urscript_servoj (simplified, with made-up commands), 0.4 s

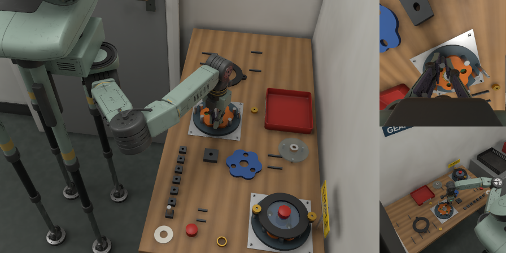R joints 64 106 -83 124 -73 87 -3, 614 6 61, 0 0 -100, -90 43 0, 11. Torso joints 593. Base. Camera 666 -957 1140, -10 65 -76, 99 15 0
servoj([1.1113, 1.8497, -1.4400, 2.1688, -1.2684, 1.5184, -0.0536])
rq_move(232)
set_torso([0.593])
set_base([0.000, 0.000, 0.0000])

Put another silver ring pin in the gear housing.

servoj([1.1102, 1.8412, -1.4562, 2.1744, -1.2854, 1.5074, -0.0509])
rq_move(255)
set_base([0.000, 0.000, -0.0002])
